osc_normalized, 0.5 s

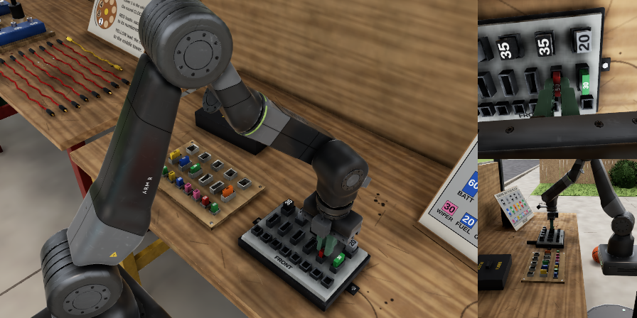R 478 -225 72, 0 0 -100, -1 -100 0, 8. Base. Camera -56 -493 795, 55 54 -64, 70 -72 -1

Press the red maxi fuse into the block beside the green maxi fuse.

[0.001, -0.004, 0.013, 0.005, 0.009, 0.000, 0.60, 0.000, 0.000, 0.000]
